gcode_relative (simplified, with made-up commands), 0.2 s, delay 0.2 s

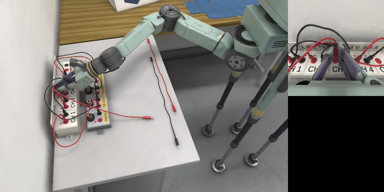R 994 61 98, 88 8 -46, 9 -100 0, 10. Base. Camera 728 667 772, -7 -61 -79, -99 12 0

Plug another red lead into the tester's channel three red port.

G91 G1 X-4.9 Y-0.4 Z1.2 A0.0 B0.0 C0.0 S7.6
